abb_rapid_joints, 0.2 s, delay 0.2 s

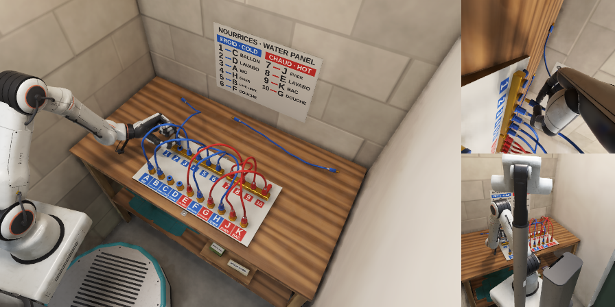R joints 6 39 120 77 -70 -82, 608 -291 102, -8 -95 -31, 99 -6 -9, 1, tips 24 50 155, 26 80 158, 9 64 89, -14 61 79, -31 60 72. Torso joints 587. Base. Camera -137 -713 1124, 58 14 -80, 24 -97 0
MoveAbsJ [6.2,39.1,119.7,76.6,-70.2,-81.9], vmax, fine, tool0;
g_MoveTo 1.2;
Set_thumb [24.0,49.8,155.4];
Set_index [26.0,80.1,157.9];
Set_middle [9.2,64.4,89.0];
Set_ring [-14.2,61.0,79.3];
Set_little [-31.0,59.6,72.5];
Set_torso [587.0];
Set_base [0.0,0.0,0.0];

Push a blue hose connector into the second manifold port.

MoveAbsJ [6.8,39.0,119.5,75.9,-66.7,-83.3], vmax, fine, tool0;
g_MoveTo 0.0;
Set_thumb [30.7,75.1,141.1];
Set_index [30.5,58.1,143.0];
Set_middle [9.2,64.5,89.0];
Set_ring [-14.3,60.9,79.1];
Set_little [-30.2,59.2,72.5];
Set_base [0.2,-0.3,0.0];
